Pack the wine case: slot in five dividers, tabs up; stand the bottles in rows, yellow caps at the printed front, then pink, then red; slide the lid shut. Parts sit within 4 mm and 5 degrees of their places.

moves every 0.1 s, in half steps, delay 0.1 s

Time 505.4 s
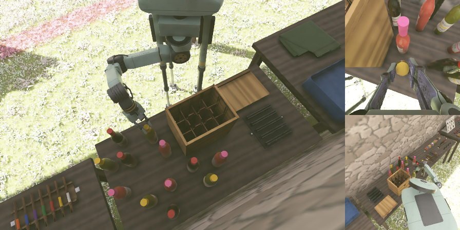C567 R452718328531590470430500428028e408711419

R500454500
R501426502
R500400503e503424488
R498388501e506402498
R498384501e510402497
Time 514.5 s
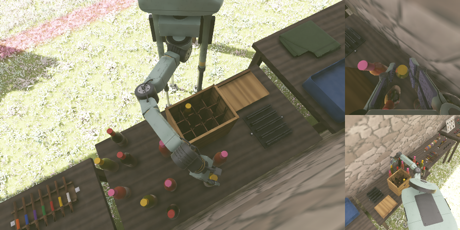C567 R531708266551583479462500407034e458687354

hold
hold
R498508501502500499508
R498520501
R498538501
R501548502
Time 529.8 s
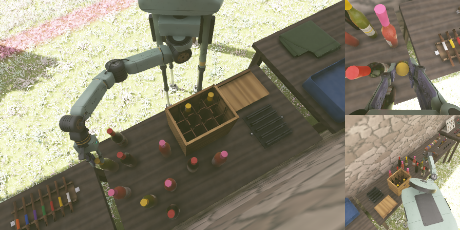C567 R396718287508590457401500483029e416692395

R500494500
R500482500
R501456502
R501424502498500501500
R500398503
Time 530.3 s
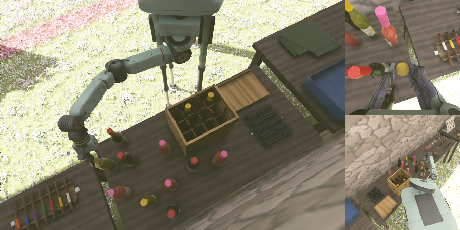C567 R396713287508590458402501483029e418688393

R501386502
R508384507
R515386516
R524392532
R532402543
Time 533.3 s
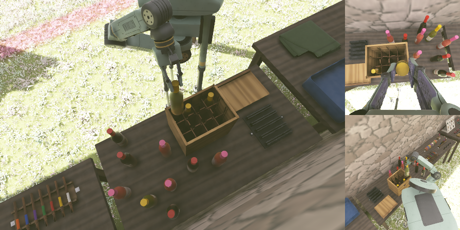C567 R493650346516590459407499462029e426653411

R496534501500498500500
R492536503
R492538503500498500500
R491538504
R491540504
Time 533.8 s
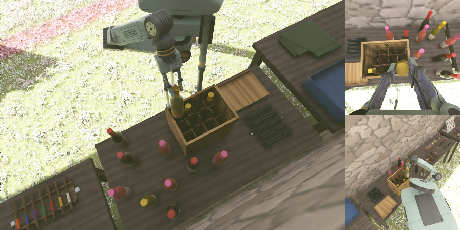C567 R492660346517590459408499461029e421660412

R494534505
R495522504
R497510502
R498504501
hold
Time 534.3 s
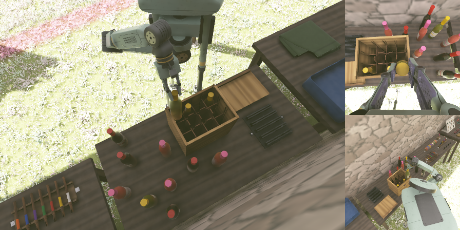C567 R491668346517590459408499461029e418663414

R501498502
hold
hold
hold
R499502498503500500500
R498512497
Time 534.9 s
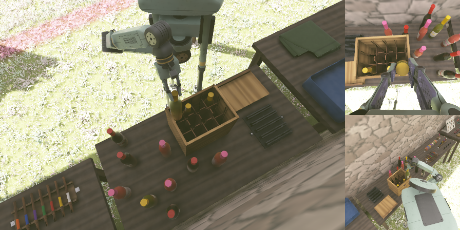C567 R491669346517590460408500461029e418664413

R499518498503498500500
R500520500
R501526502
R498536501
R498556501
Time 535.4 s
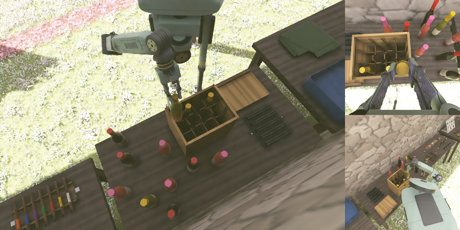C567 R491676346517590461408500460029e416668414

R500576503e482544503
R500592503
R500596503
R500598503
R501594502
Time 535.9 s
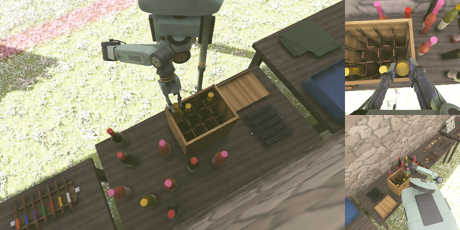C567 R491701346517590461408500460029e411681416

R501576502
R500558503
R498536501
R498520501
hold
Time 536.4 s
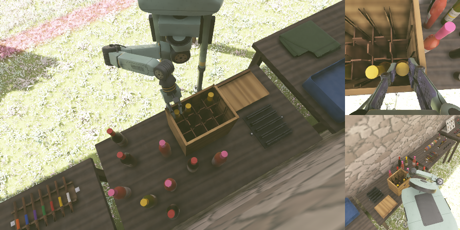C567 R491716346517591461408500460029e409689417

R500498503
hold
hold
R503502500503500500510
R503502500503500500505
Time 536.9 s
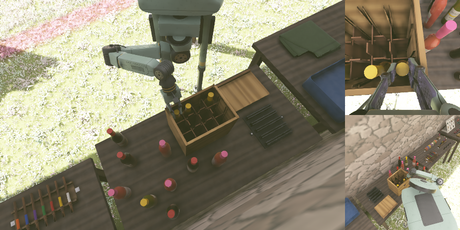C567 R491716346517591461408500460029e409689417

hold
R500498500500500500500
R500488500
R500472500
R500444500
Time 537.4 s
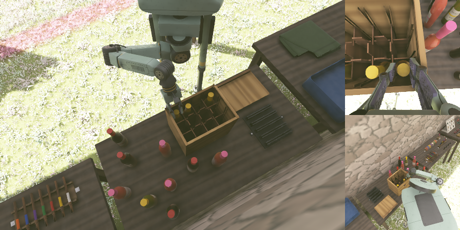C567 R491714346517591461408500460034e410687417

R499422498
R498420491499502498500
R494430479
R485454456497502500500
R474476432497504500500
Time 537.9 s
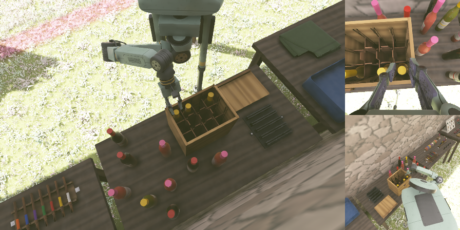C567 R490696341517590460408500461034e413678414

R467494412496506498500
R464500399493506498500e509512458
R464506395493506498500
R464510395493506498500
R461512394492508499500
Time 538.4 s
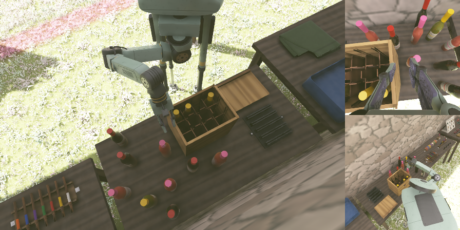C567 R481695316517588456406501466034e415680403

R462514396492508499500
R461514394492508499500
R462516396490508500500
R462516393490508500500
R464516395492508499500
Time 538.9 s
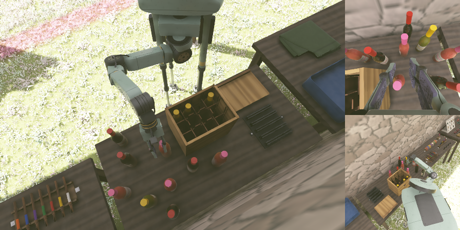C567 R471699288515585450404500472034e420682391

R462516393492508499500
R461516394492508499500
R461516394492506499500
R462518393492506499500
R463518398493506500500
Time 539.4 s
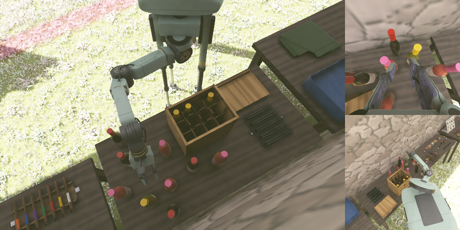C567 R461703261514582445403501477034e430685376

R464516402493506500500
R474514425
R482514449
R490512473
R495510486
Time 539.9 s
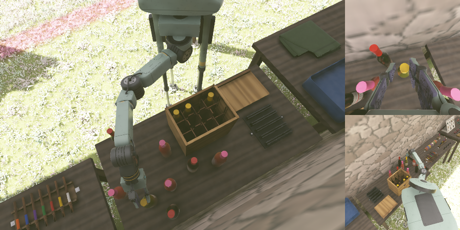C567 R455707244513581442402501479034e442686364

R497508492498502501500
R499506496
hold
hold
hold
R500510500500500500508
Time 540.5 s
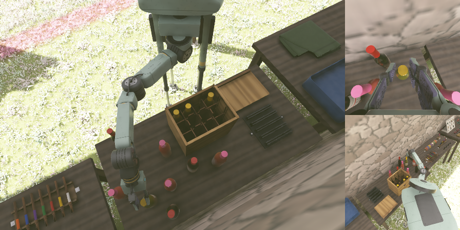C567 R455708243512580442402500480034e442687364

R499522498
R499538498
R500546500
R500540500497500500500
R500526500
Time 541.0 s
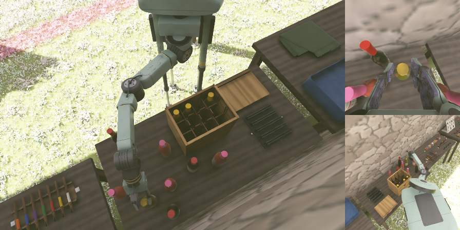C567 R454717242512580441402500480042e439692365

R500512500
hold
hold
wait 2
R500500500500500500460
R500500500500500500460
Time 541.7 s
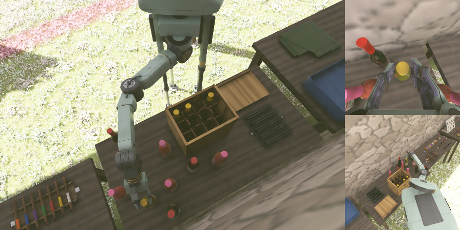C567 R454718242512580441402500480041e439693366

R500500500500500500460
R500500500500500500463
hold
hold
hold
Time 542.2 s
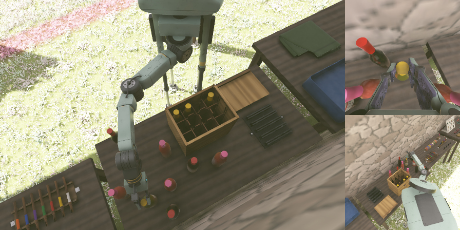C567 R454718242512580441402500480029e439693366

hold
R501498502
R500488500
R501470502
R503436508500494500500
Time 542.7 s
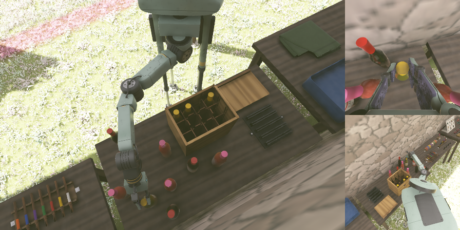C567 R454717242512580442402500480029e439692365

R507408520498486501500
R513396540498480501500
R520400560497476500500
R524408572499472498500
R526412578499468498500e474480532
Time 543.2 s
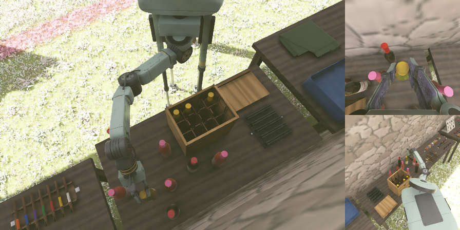C567 R458693254523580445407500462029e437681370

R527414580500464500500
R527414580498462501500
R526414578497460500500
R526416578499460498500
R526420575499460498500
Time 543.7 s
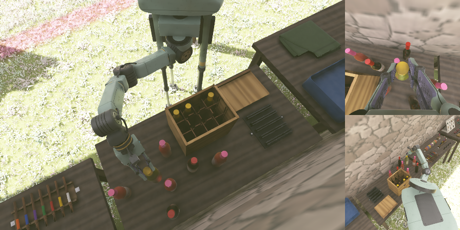C567 R465672274540580456425501434029e434674376

R527422572498460501500
R528426574498460501500
R531434574499460498500
R535440576499460498500
R542444579499460498500
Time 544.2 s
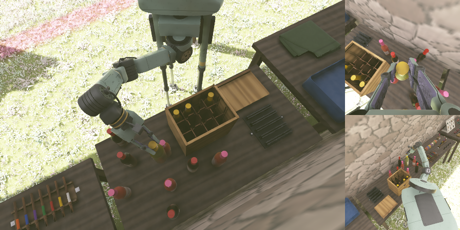C567 R473654294553580472453500412029e437667377

R547450582499460498500
R550460583499460498500
R552470583500460500500
R558476584500458500500e501496504
R564482585500458500500e497496510
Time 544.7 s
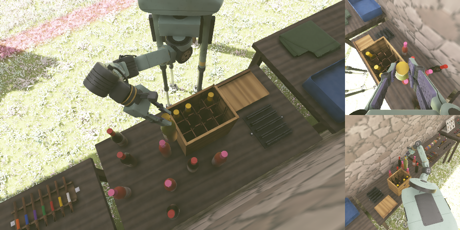C567 R487645315559580493488500401029e438664378

R566490588500460500500e493498510
R569494588500462500500e495504504
R573496590499460498500e499510496
R574496592499462498500e506510488
R573498590502464499500e509508486
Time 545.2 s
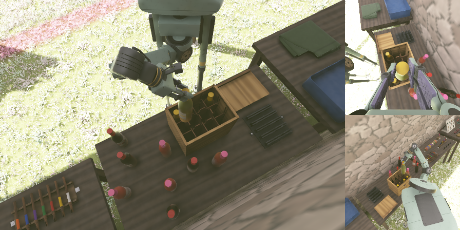C567 R505644338558580513523500403029e437665378

R569496586502468499500e512502486
R562498576500474500500
R547506560500480500500
R536516545502484499500
R523526528502488499500
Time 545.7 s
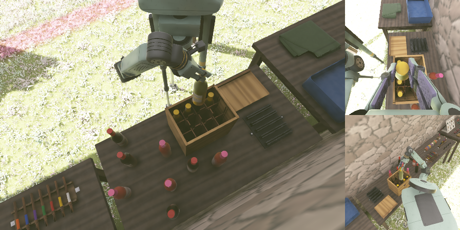C567 R520646357553580526544500410029e440666375

R512534516500492500500
R503536508502494499500
R498536504502494499500
R495536504
R496536508
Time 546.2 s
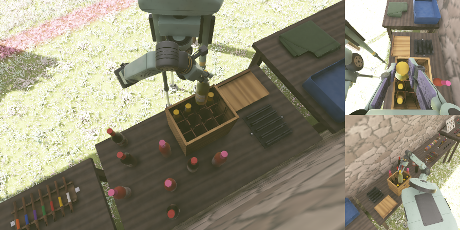C567 R521656359552580529549500413029e437674373

R496528508
R496518505
R498508501
R497502500
hold
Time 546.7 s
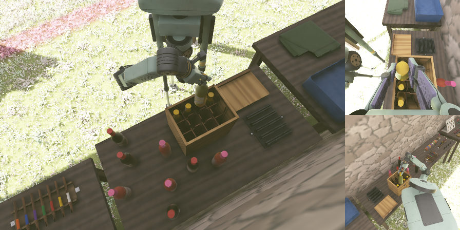C567 R520662360552580530549500413029e435678374

hold
R500496500
hold
R501498502
R500504503
R499510506498500501500
R498516504
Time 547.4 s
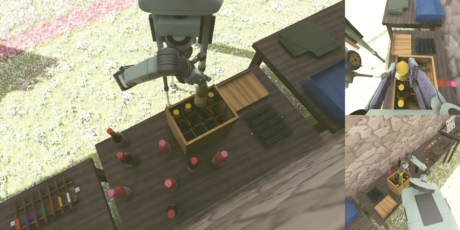C567 R521663361552580529549500413029e434679374

R500520503e489512508
R498526501
R497532500
R499544498
R500558500
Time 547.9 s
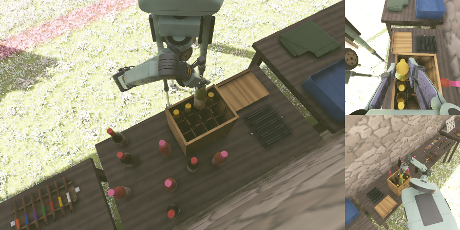C567 R521672361552581529549500413029e431685375

R498574501
R498586501
R497594500
R497596500e482564516
R499594498
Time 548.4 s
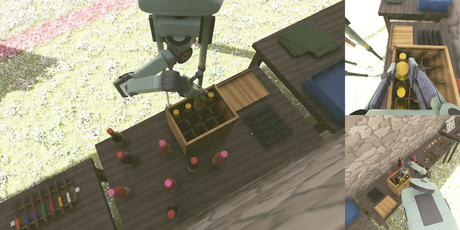C567 R521696361552580529549499413029e426703378

R498590501
R498574501
R498558501
R499534498
R497520500
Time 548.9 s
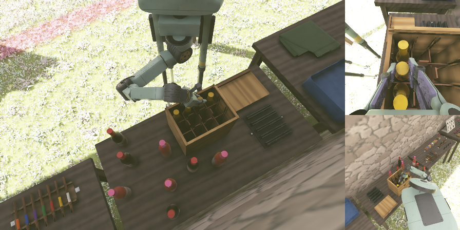C567 R521715361552581529549500413029e424716382

R497506500
hold
hold
R501500502500500500510
R501500502500500500505
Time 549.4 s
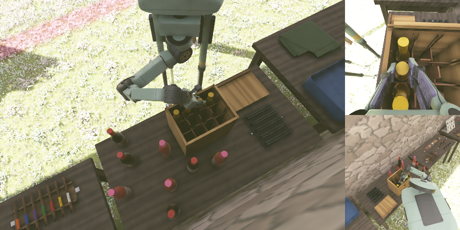C567 R520716361552581529549500413030e424717382

R500500500
hold
R498492501
R498480501
R500460500
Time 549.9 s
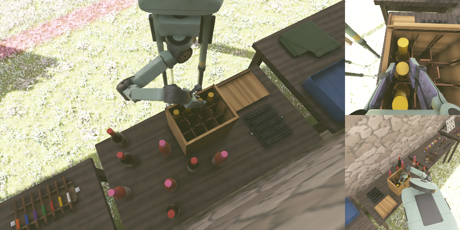C567 R520714361552581529549500413034e424716381

R500436500
R504434492500504500500
R511450474500508500500
R519472448501516502500
R528488421501524502500
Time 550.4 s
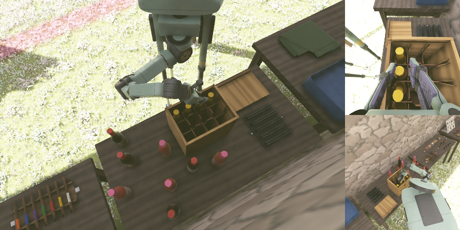C567 R522701355553581526544500410034e427705377

R535498404500532500500
R539500396498538501500e522470476
R536502398498540501500e522466479
R534502402498540501500e521464482
R534502405498540501500e522466483
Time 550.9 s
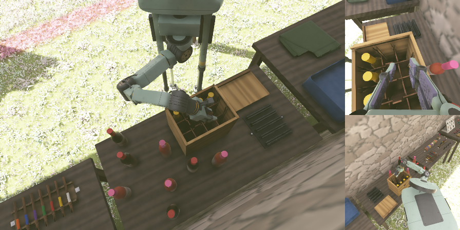C567 R532701330557582509514501401034e433696370

R534500402497542502500e529464478
R536500401497542502500e535468474
R538500397498542501500
R536506398498538501500
R532508406498530501500
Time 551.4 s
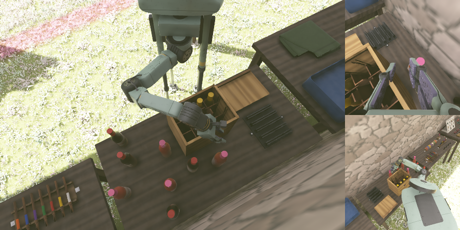C567 R541701304555583488478501402034e444688363

R524516429498520501500
R515526456498514501500
R507530480
R502524493
R500516497
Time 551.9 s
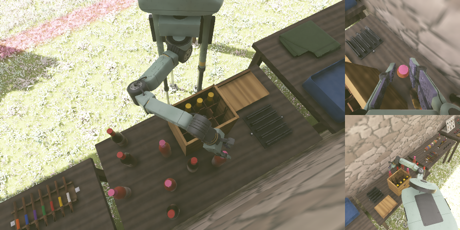C567 R545706293552583483468500405034e449688359

R500508500
R500504500
R500502500
hold
hold
R500510500500500500508
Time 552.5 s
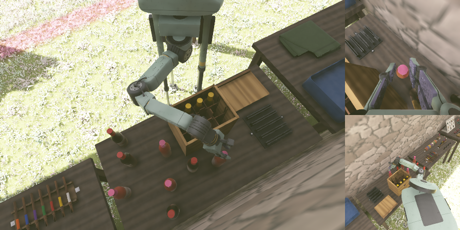C567 R545708293553583482468500405034e449689359

R499520498
R499536498
R499546498499500498500
R500540500
R500526500
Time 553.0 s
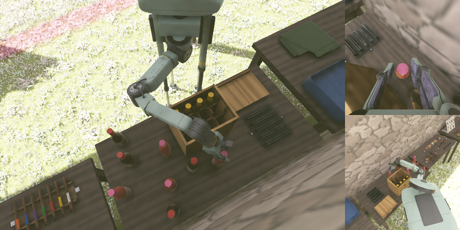C567 R545716293553583482468500405042e447694360

R500514500
hold
hold
hold
R500500500500500500460
R500500500500500500460
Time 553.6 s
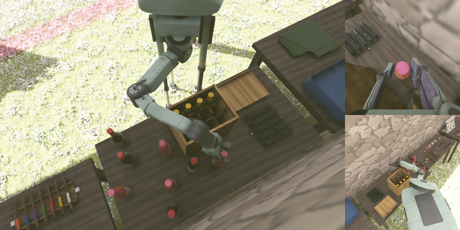C567 R545718293553583482468500405041e446695360

R500500500500500500460
hold
hold
hold
hold
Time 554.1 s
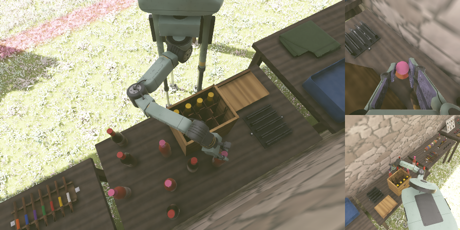C567 R545718293553583482468500405029e446695360

hold
R500492500
R500480500
R500454500
R500422500
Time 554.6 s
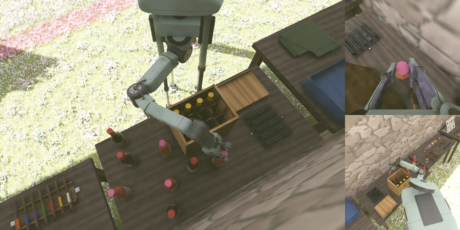C567 R545715293553583482468500405029e447692359

R498398501
R498384501
R500382500
R500380500
R500384503
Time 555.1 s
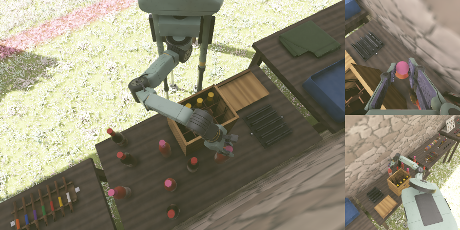C567 R545686293553583483468501405029e455677359

R498384504
R498382507
R496384511
R494394519
R491408532
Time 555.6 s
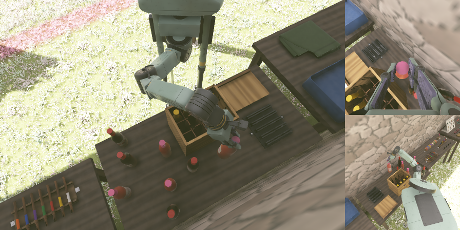C567 R544657295553583483468500405029e465661361

R484424552
R476448578
R468464597
R463476608
R465486609
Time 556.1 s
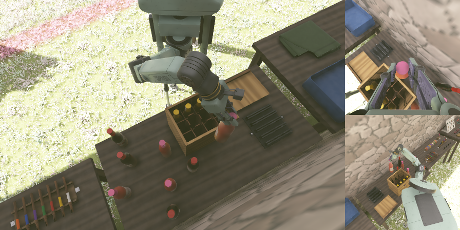C567 R538645316553583481467500405029e455655371

R466494608
R465496604
R468496594e452512533
R474504579
R480514557
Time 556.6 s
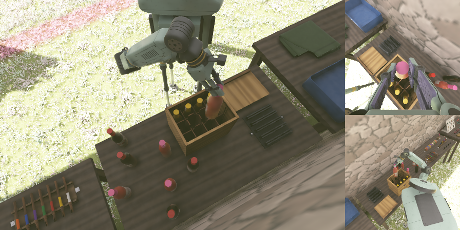C567 R530645341553583481467499405029e440658381

R486524538
R491530522
R496536511
R498536504
R498536501
